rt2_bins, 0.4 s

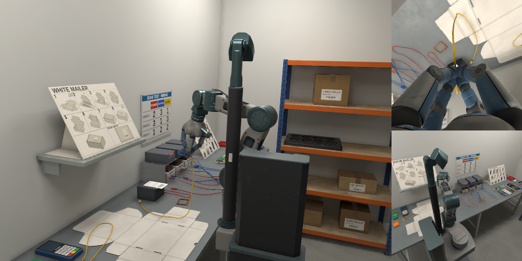R 143 413 348, 18 28 -94, -22 95 24, 0, tips 0 -7 160, 10 0 159, 0 7 160, -9 0 160. Base. Camera -1210 -106 731, 92 33 -20, 35 -94 3

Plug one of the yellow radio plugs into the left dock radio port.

0 126 110 173 144 118 182 255 128 128 128 128 128 128 128 128 128 128 128 128 128 128 128
